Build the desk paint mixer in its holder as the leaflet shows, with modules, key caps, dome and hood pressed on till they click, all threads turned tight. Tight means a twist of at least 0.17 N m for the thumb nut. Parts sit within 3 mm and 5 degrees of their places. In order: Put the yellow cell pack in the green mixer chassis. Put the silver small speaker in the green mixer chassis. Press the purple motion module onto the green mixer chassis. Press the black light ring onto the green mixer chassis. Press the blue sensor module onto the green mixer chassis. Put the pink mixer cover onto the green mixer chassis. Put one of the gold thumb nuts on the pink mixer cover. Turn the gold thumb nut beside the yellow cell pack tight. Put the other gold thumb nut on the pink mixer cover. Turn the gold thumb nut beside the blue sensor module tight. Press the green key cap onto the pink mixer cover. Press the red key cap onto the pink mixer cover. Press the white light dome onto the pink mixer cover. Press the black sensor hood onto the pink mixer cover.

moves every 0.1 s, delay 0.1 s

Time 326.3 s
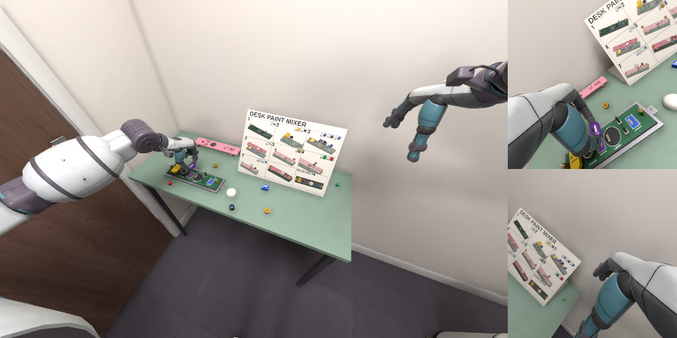C548 R599568342500600500517500599119t521486652i530630654m506630655e664562238 L429636383500600500458500409013t521466653i523420655m509445579e345585271 E509548

L492527503501497501500
L498519501
hold
L501504500
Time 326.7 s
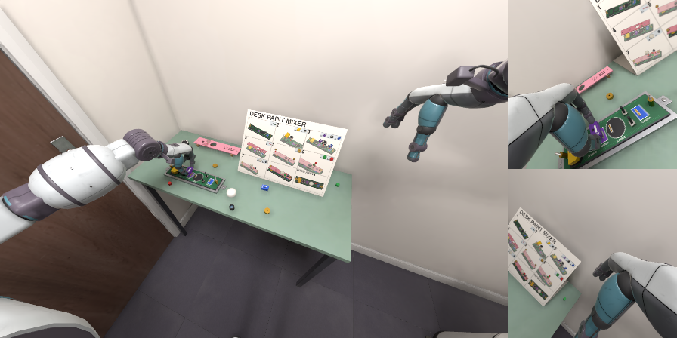C548 R599568342500600500517500599119t521486652i530630654m506630655e664562238 L425645384500600501462501407013t521466653i523420655m509445579e345587269 E509548

hold
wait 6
L500501500499499500500
L499503500498498500500
L499505500497498501500
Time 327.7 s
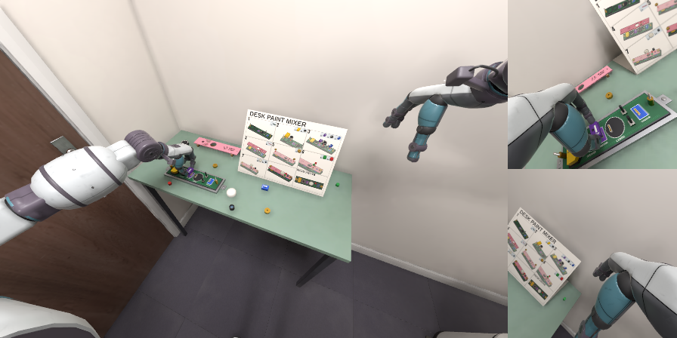C548 R599568342500600500517500599119t521486652i530630654m506630655e664562238 L425646384500600501462500407013t521466653i523420655m509445579e345588269 E509548

L499506500497498501500
L500506500
L500506500
L500505500
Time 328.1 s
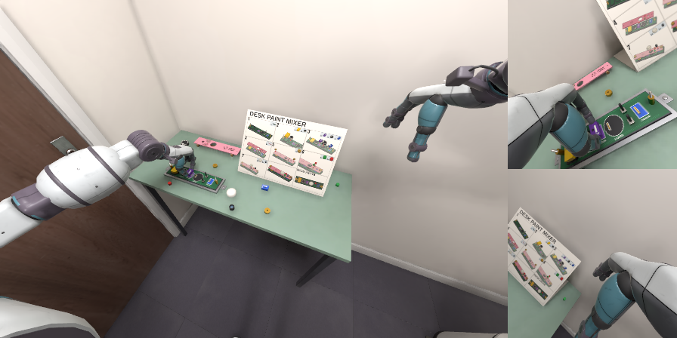C548 R599568342500600500517500599119t521486652i530630654m506630655e664562238 L425648384499600497465497406013t521466653i523420655m509445579e346589270 E509548

L500505500
L500505500
L500505500
L500505500
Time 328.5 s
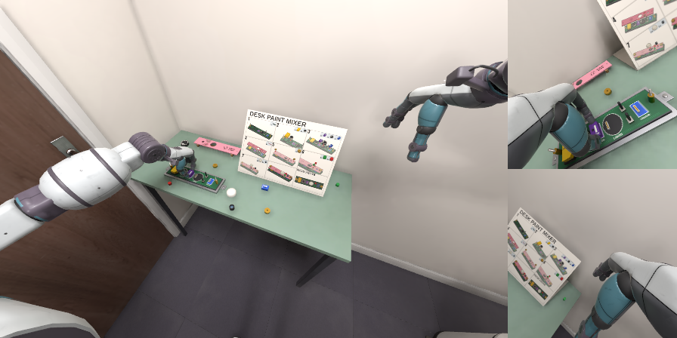C548 R599568342500600500517500599119t521486652i530630654m506630655e664562238 L425650384499600497465497406013t521466653i523420655m509445579e347590270 E509548

L500505500
L500505500
L500500500
hold
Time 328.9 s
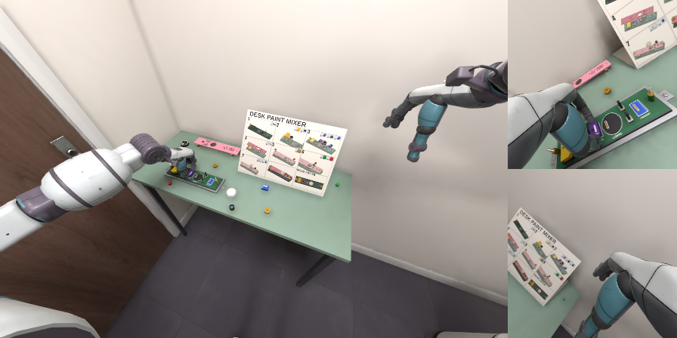C548 R599568342500600500517500599119t521486652i530630654m506630655e664562238 L425651385499600497465497406013t521466653i523420655m509445579e347591270 E509548

hold
hold
hold
hold
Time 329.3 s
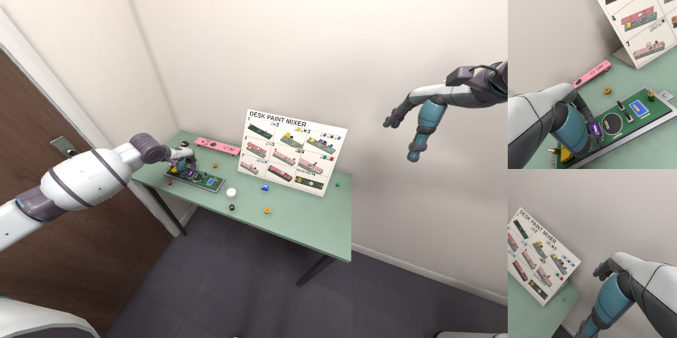C548 R599568342500600500517500599119t521486652i530630654m506630655e664562238 L425650384499600497465497406013t521466653i523420655m509445579e347590270 E509548

Lt503486497i502513496m500499500
L500503500t503479495i503520494
L500505500t503479494
L500507500t503478494i503520494
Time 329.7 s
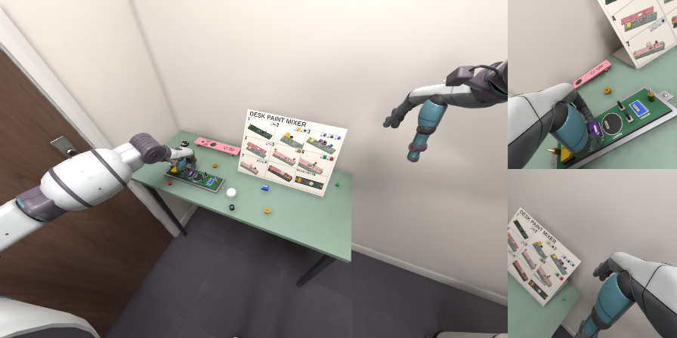C548 R599568342500600500517500599119t521486652i530630654m506630655e664562238 L425651384499600497465497406013t522466653i523421654m509445579e347590270 E509548

L500509500
L500510500
L500512500
L500513500
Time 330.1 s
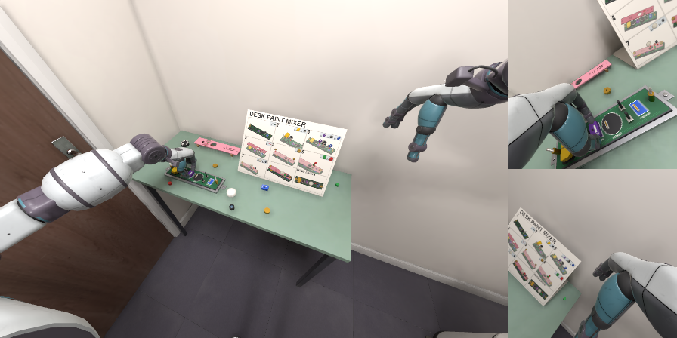C548 R599568342500600500517500599119t521486652i530630654m506630655e664562238 L425651385499600497465497406013t521466653i523421654m509444579e347591270 E509548

L500515500
L500516500
L500501501
hold
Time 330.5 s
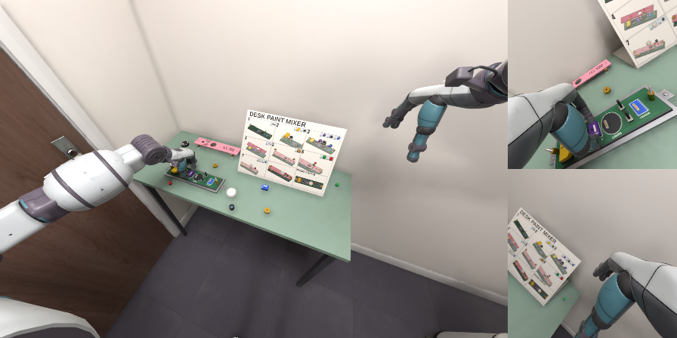C548 R599568342500600500517500599119t521486652i530630654m506630655e664562239 L425652385499600498465498406014t521467653i523421654m509444579e347592271 E509548

hold
hold
hold
hold
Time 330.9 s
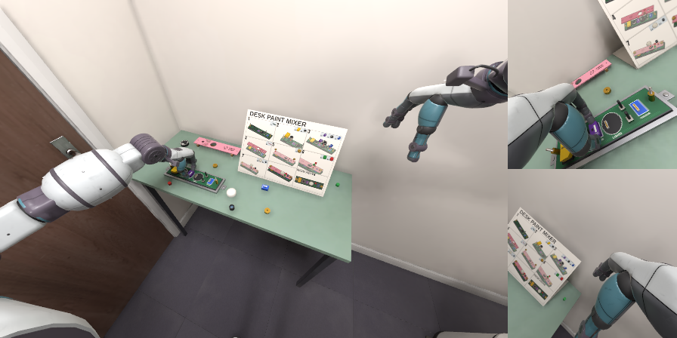C548 R599568342500600500517500599119t521486652i530630654m506630655e664562238 L425651384499600497465497406014t522467653i523421654m509444579e347591270 E509548

R500501501 L500500499t502478494i504521493
L500499499
L500498499
hold
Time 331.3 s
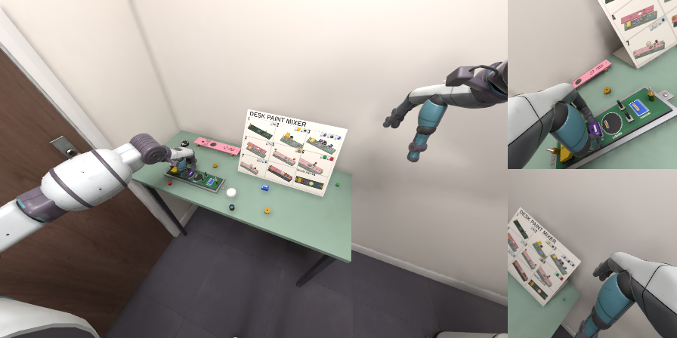C548 R600568342500600500517500599119t521486652i530630654m506630655e664562238 L425651384499600497465497406013t521466653i524420655m509444579e347591270 E509548

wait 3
L501500500t501489497i501511497
L500501500t500499500i500501500
Lt500501500i500499500
L500500500
Lt500500499i500499500
L500500500t500501500
Lt500504500i499495500m500500501
Lt501507500i499492500m500501506
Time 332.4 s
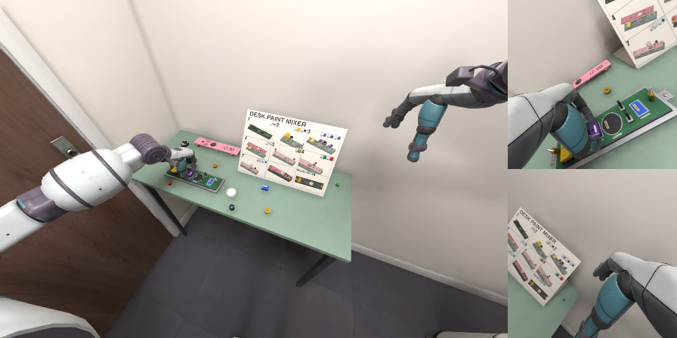C548 R600568342500600500517500599119t521486652i530630654m506630655e664562238 L425651384499600497465497406017t521469653i524418655m509444579e347591270 E509548

Lt500505500m500502509
L500500500i499496500m500502509
Lm500500507
L500495500t500502500i499497500m500499505
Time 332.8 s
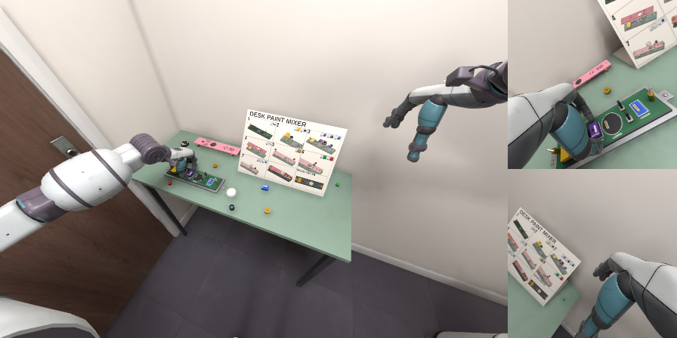C548 R600568342500600500517500599119t521486652i530630654m506630655e664562238 L425651384499600497465497406026t521475653i523410655m509446587e347591270 E509548

L500488500t500505500i499494500
L499475502500499500500t500508500i499491500m500500502
L498463506500497500500t500508500
L493460519500493500500t500505500
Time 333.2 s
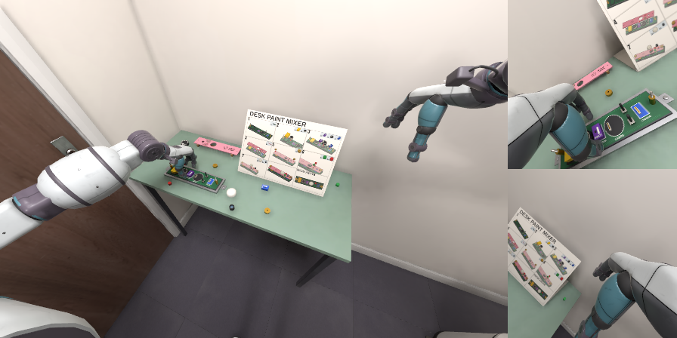C548 R600568342500600500517500599119t521486652i530630654m506630655e664562238 L425646384499600497465497406033t521479653i522405655m509446592e346589270 E509548

L485468536500488500500i500498500
L479482551500483500500
L476492559501480500500
L475499562501478501500
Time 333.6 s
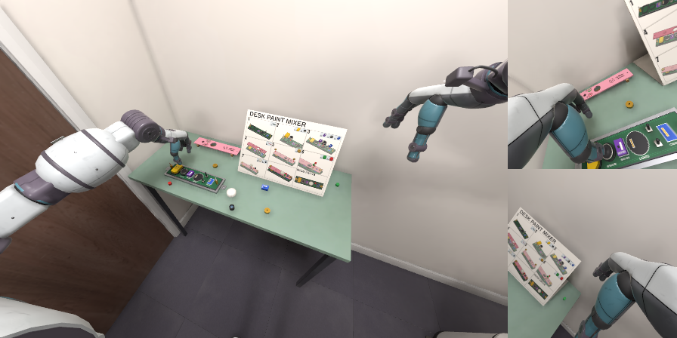C548 R599568342500600500517500599119t521486652i530630654m506630655e664562238 L420633397499600497480497402040t521484653i521401655m509446593e350589278 E509548

L474501563502478501500e533511539
L474500563502478501500
L474500562502478501500
L476506558502479501500
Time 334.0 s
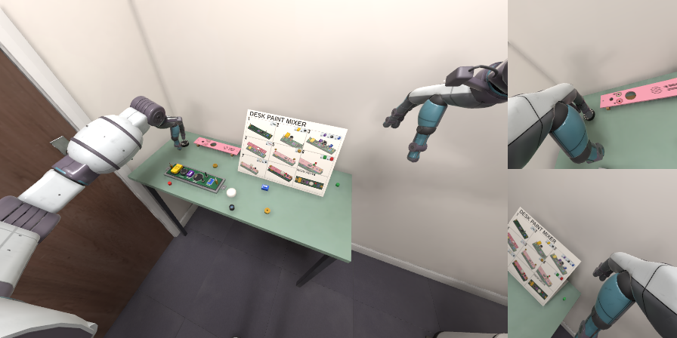C548 R599568342501600500517500599119t521486652i530630654m506630655e664562238 L410633422501600497509497400040t521484653i521400655m509446593e363594293 E509548

L478516553502481502500
L484525540502486502500
L491531524502491502500
L495530510
